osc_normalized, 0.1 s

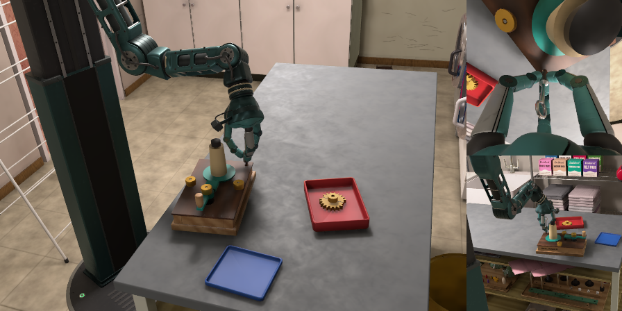R 490 115 87, 0 0 -100, -85 52 0, 9, tips 0 -13 152, 11 6 151, -11 6 152. Base. Camera 1246 -664 747, -61 59 -52, 73 68 -7

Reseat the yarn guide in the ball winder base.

[-0.001, 0.000, 0.025, 0.000, 0.000, 0.000, 0.75, 0.000, 0.000, 0.000, 0.000, 0.000, 0.000, 0.000, 0.000, 0.000, 0.000, 0.000, 0.000]
